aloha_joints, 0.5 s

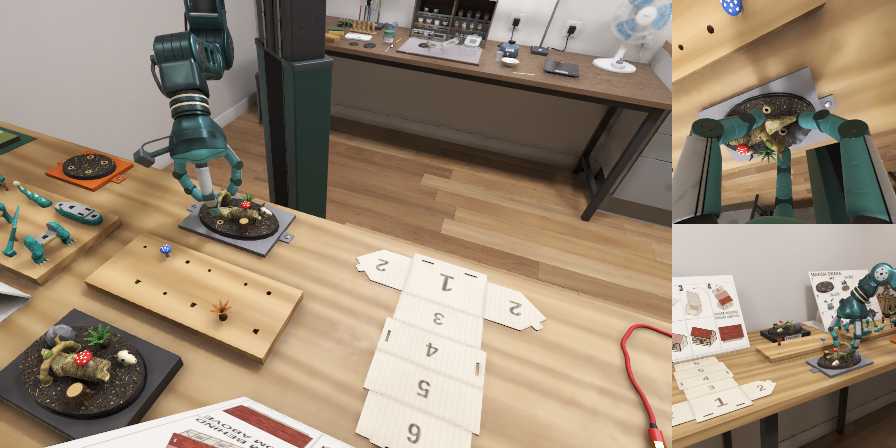R joints -64 -5 116 10 -69 171, 203 316 57, -4 5 -100, -27 -96 -4, 50, tips 0 -35 153, 25 14 151, -32 18 153. Torso joints 783. Base. Camera 307 887 477, -42 -62 -66, -85 52 5
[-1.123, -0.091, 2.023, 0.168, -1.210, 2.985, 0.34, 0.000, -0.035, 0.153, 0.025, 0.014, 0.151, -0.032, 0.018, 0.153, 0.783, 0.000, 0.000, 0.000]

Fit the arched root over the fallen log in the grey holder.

[-1.161, -0.080, 1.993, 0.106, -1.207, 3.006, 0.24, 0.000, -0.028, 0.152, 0.024, 0.014, 0.151, -0.024, 0.013, 0.151, 0.783, 0.000, 0.000, 0.000]
